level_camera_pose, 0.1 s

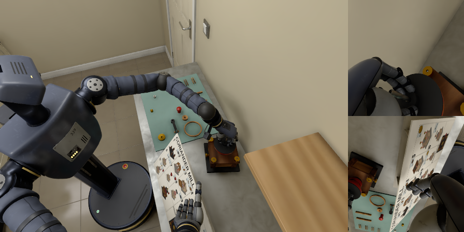R 26 645 146, 17 24 96, -10 97 -23, 96, tips 15 -12 123, 21 106 124, 4 106 125, -13 107 122, -28 104 102. L 186 838 426, 0 100 -3, -97 1 24, 19, tips 15 -29 124, 24 -62 126, 6 -62 125, -10 -43 56, -22 -42 51. Base. Camera 1019, -6 82 57, 100 7 0
R507661287517524596490597477096t500500500i500500500m500500500r500500500l500500500 L547710356500600497403501524019t500500500i500500500m500500500r500500500l500500500 B500500500

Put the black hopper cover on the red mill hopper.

L547710356500600497403501524021t500502500i500498500m500498500
